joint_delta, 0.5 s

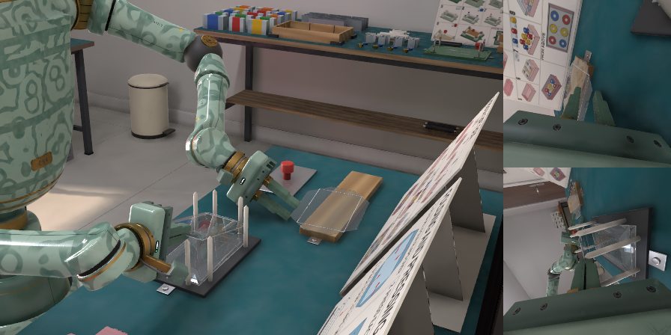R joints 43 28 -30 73 133 -85 34, 549 -115 89, 7 95 -30, -2 -30 -95, 1. L joints 76 30 -105 89 18 -69 33, 644 149 28, 87 1 -48, -48 -2 -87, 24. Torso joints 300. Base. Camera 983 -849 583, -36 84 -41, 92 40 2

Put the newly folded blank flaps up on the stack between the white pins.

R493483500464494499465499 L502490500474498521492500 B500500500
